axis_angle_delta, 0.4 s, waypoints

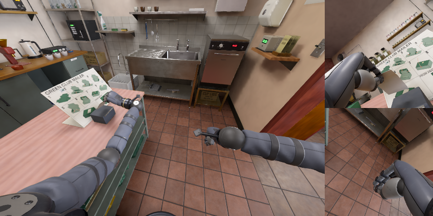R 491 -136 99, 0 1 -100, 100 0 0, 0, tips 15 41 124, 21 51 126, 4 50 125, -12 51 122, -28 53 109. L 614 506 183, 1 88 -47, -1 -47 -88, 0, tips 15 -43 123, 17 -52 126, 7 -45 63, -10 -42 56, -22 -42 51. Base. Camera 133 19 592, 75 17 -64, 23 -97 0

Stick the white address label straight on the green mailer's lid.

right position: 0.0 0.0 0.0; thumb: 0.1 0.3 0.0; index: 0.0 -0.3 -0.1; middle: 0.0 0.0 0.0; ring: 0.0 0.0 0.0; little: 0.0 0.0 0.0
left position: 0.8 -3.0 0.1; rotation: 0.00 0.00 -1.00 8.8; thumb: 0.6 -3.4 -2.0; index: 0.9 4.1 -2.7; middle: 0.0 0.0 0.0; ring: 0.0 0.0 0.0; little: 0.0 0.0 0.0
